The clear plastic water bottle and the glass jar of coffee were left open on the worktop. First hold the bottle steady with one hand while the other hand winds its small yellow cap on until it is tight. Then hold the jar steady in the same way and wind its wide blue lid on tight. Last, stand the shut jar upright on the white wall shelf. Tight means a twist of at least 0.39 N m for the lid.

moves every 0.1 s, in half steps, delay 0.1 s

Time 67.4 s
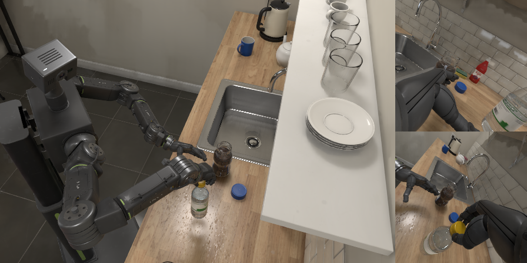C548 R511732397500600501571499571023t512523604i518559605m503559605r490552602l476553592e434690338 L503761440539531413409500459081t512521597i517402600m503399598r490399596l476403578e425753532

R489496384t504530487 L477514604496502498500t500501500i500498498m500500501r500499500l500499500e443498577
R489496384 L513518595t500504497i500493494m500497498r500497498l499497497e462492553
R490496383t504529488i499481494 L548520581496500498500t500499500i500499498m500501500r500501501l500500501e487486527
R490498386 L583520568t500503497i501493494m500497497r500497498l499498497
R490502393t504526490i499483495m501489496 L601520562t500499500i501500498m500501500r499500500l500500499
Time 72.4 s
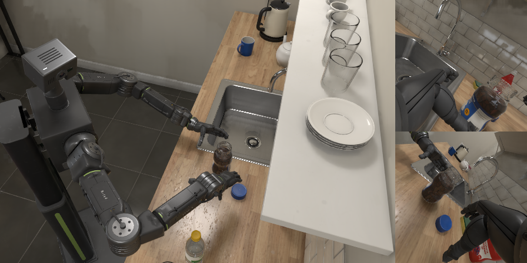C548 R539760411524597503554484583080t513492604i518587605m503588605r489589602l477585587e459716344 L528770474539526412408500460081t513528593i518394593m503394595r490393591l475397573e425747538

R550564565500494490500
R537548550498496491500
R521528529
hold
R501502504
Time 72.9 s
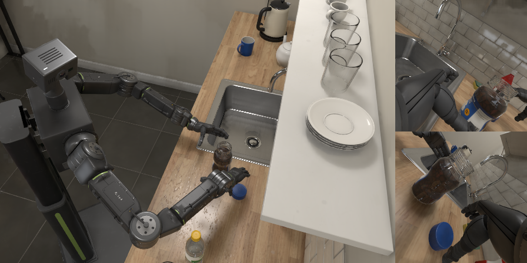C548 R549773424530595504549481585080t512489603i518590604m503590605r489591602l477585587e469731354 L528770474539526412408500460081t513528593i518394593m503394595r490393591l475397573e425747538

hold
hold
hold
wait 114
R500502500499500506500r500499500 L501502492t500498501i500501500r500503502l501502502
R506508501498500514500t500501500i500499500m500499500 L505504479t500494504i500504502m500502501r500505504l501504504
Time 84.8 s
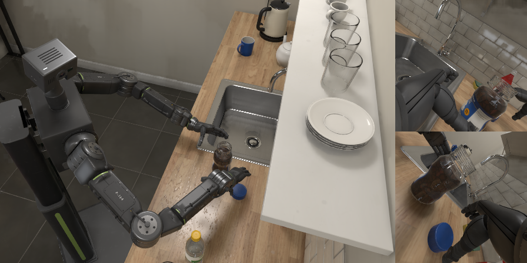C548 R550773425530595504549481585080t512489603i518590604m503590605r489591602l477587586e469732355 L528770474539526412408500460081t513528593i518394593m503394595r490393591l475397573e425747538

R511518502497500527500 L511510462t500498502i500502502m500502502r500501501l501502502
R515524504496500535500 L517514450t500497503i500503503m500505504r500504503l501504504
R516528505497498537500 L522514442t500498501i500503503m500505504r500504503
R515530506496498535500t500501501i500499501m500499500r500499500l499500500 L520512443i500505504m500505504l500504504
R509534506496500525500t501500500i500500501m501500500 L518506447t500497502i500506504m500505504r500504503l500504503
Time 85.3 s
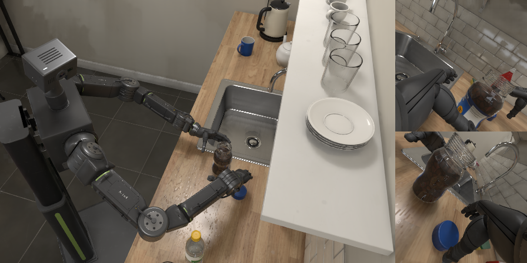C548 R552777425513599502551492585080t512490603i518588604m503589605r489590602l477587586e474736362 L531772466539526411408500460081t513523596i517398596m503398598r490399595l477402578e428749531

R502536503496500515500m500501500 L515502454i500507504m500505503r500504503l500504503
R498536501r500501500l500502499 L513500458t500497502m500504502r500504503
R497534500r500501500 L513498463t500496502
R497528500500500500500 L510498470
R498522501 L506498478t500497501i500502501m500502500
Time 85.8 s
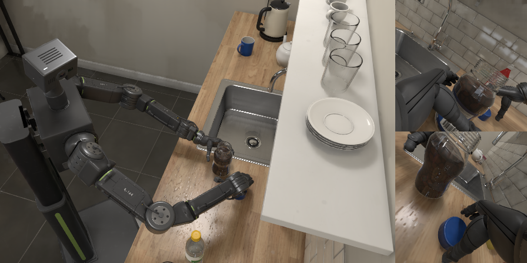C548 R553785425500600500551500586080t513490603i518587605m503589605r489589602l476587586e478739368 L535773456539526411408500460081t513519599i517406601m503405602r490404599l477407582e432750520

Rm500499500 Lt500490503i500507502m500504501
R497504502 L498498494t500499500i501500500m500501500
Li500497499m500499500
Rt499508501i500498500m500497500r500497500l500498501 Lt500502500i500498500m500501501r500504502l500503502
Rt499513501i500493500m500492500r500492500l500494503 Lt500498502i500503502m500504502r500506502l500505504
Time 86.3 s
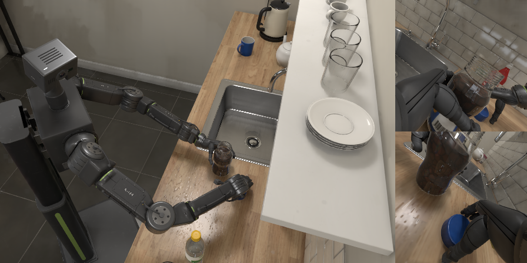C548 R553788425500600500551500586080t513490603i518587605m503589605r489590602l476588586e478740369 L537773453539526412408500460081t513514601i518407602m503407603r490405600l477407582e433749516

Rt500516501i500490500m500488500r500488500l500492504 Li500505502r500506502
Rt500514500i500492499m500488500r500489500 Lt500496502i500505502m500504501r500505501l500504503
Rt500507500i500491499m500488500r500488500l501493503 Lt500495502m500504501r500506500l500504502
Rt500509500i500498500m500499500r500496500 Li500498499m500506500r500505500l500503502
Rt501525498i500491501m500497500 Lt500496501i500497499m500506500r500505500
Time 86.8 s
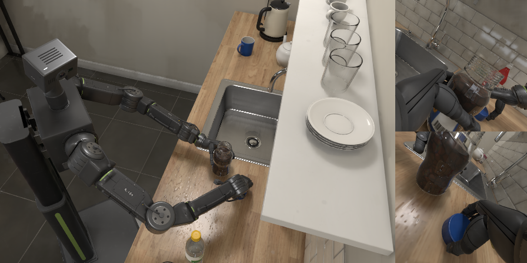C548 R553788425500600500551500586060t513504604i518577605m503577605r489574602l477578590e478740369 L537773453539526412408500460081t512511603i518411604m503412605r490414602l477414587e433749516

Rt503539492i499485500m500493499 Lt500501500m500505500r500506500
Rt503539490i499479499m500488499 L497498502m500506500l500502501
Ri499476499m501486499r501494500l500499500 Lm500506500r500506500l500504502
Rm501485499 Lt500495501i500501500m500501500r499500500
Rr500493500 Lt500480504i500508503m500503501
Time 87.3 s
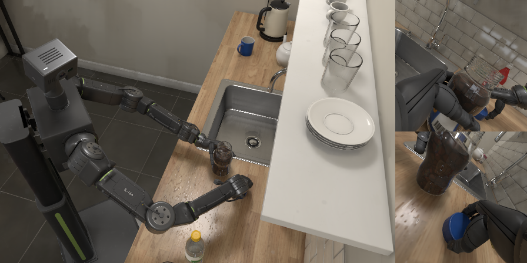C548 R554788425500600500551500586058t513508605i518579605m503579605r489574602l477575592e478740369 L537773453539526412408500460081t512511603i518408603m503420605r490421602l477417588e433749516

Rt502537490 Lt501466503i500515504m500507500r500498500
Lt502458499i499520504m500513499r500503501
Lt502463499i499521504m500514499r501507501
Lt502464498m500515499r500510501
hold
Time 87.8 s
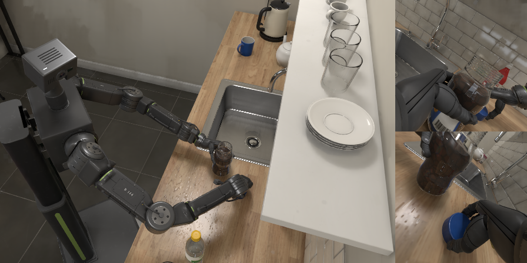C548 R553788425500600500551500586058t514508605i517578605m503579605r489573603l477574592e478740369 L537773454539526412408500460071t512500605i517413605m503420605r490420602l477419589e433749516

Lr500508500
Rt500538490r501494499
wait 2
Lt500466498r500507500
hold
L494498499
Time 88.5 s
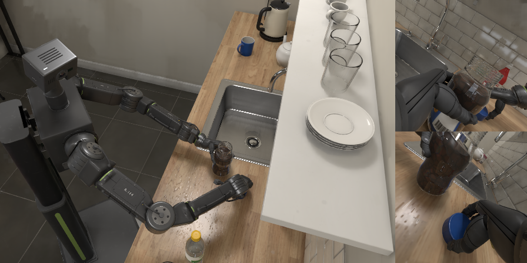C548 R553788425500600500551500586058t513508605i517578605m503579605r489573602l477574592e478740369 L537773454539526412408500460071t513500605i517413605m503420605r490420602l477419589e433750516

Li500518503r501505501
hold
L496498498r500507501
Lr500509500
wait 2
R497484500500494500500
R496466501500488500500 L496500501r500507500
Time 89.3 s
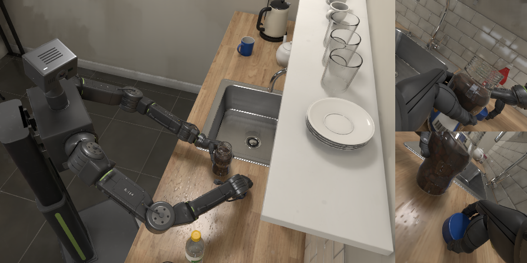C548 R553788425500600500551500586058t513508605i517578605m503579605r489573602l477574592e478740369 L537773453539526412409500460071t512501605i517415605m503420606r490421602l477419589e433750516

R495440504500478500500
R493416508500472500500 L496502501
R490394513500466500500
R486380518500462500500e527456523 L497504500
R484372522500460500500e529442526
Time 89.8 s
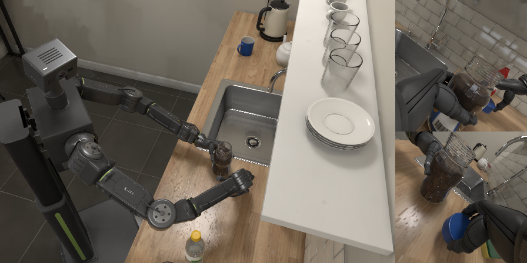C548 R553774426500600500535499593058t513508605i517578605m503579605r489573602l477574592e481735371 L537773453539526412408500460070t512500605i518414605m503420606r490421602l477419589e433750516

R483368525500458500500e530430530
R483366528500458500500e531406532
R481370529500458500500e527378533 Le502496496
R478380534501460502500e518366534
R473400537501462502500e507368537
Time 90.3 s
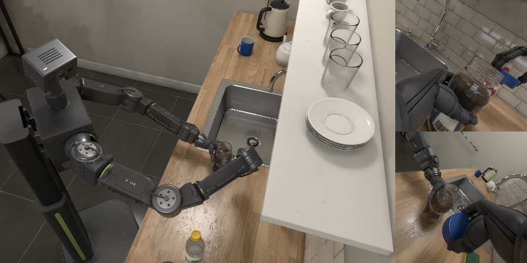C548 R549747432500600500505500600058t513508605i517578605m503579605r489573602l477574592e486715376 L537773453539526412408500460070t513501605i518415605m503421606r490421602l477419589e433750516

R462434553500462500500e507404540 Lt500466498i499516503r500506501
R452472570500462500500e507444540
R446506585500462500500
R446528588500466500500 Lr500509500
R454536572500474500500
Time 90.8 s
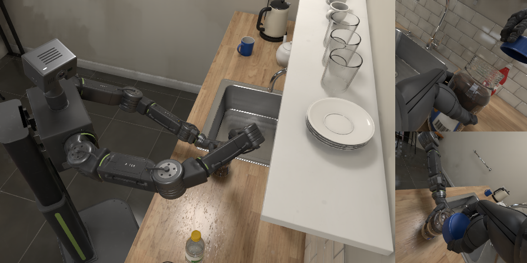C548 R542737443500600501480499598058t513508605i517578605m503579605r489573602l477574592e487702382 L537773453539526412408500460071t513500605i518413605m503420606r490420602l477419589e433750516

R465538551500482500500
R479532525 Lr500507501
R491524512
R495514504500498500500
hold
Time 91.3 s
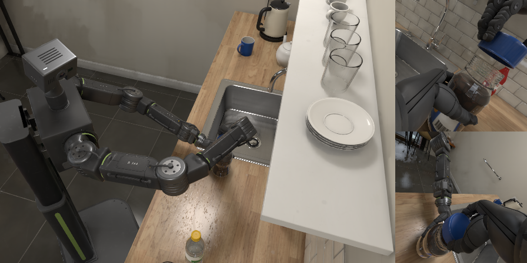C548 R536745453500600501468499595058t513508605i517578605m503579605r489573602l477574592e489705386 L537773453539526412408500460071t513501605i518414605m503421606r490421603l477419589e433750516

hold
hold
R499500498
R499504496
R501506494
R502510493
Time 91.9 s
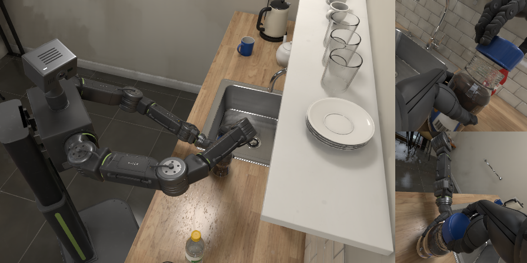C548 R536746453500600501467499594058t513508605i517578605m503579605r489573602l477574592e489706386 L537773453539526412408500460071t513501605i518414605m503421606r490421603l477419589e433750516

R501510494
R500512497t500538490i500476499r501494500
R497510500
R497508500
hold
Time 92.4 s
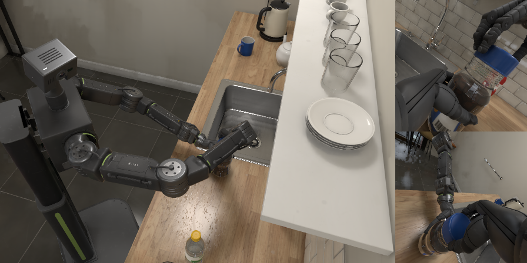C548 R537748452500600501467499594058t511507605i518577605m503579605r490573602l477574592e489707385 L537773453539526412408500460071t513501605i518414605m503421606r490421603l477419589e433750516

hold
hold
R498504501
R498508501t503538490i499477499
R498514501
R497516500
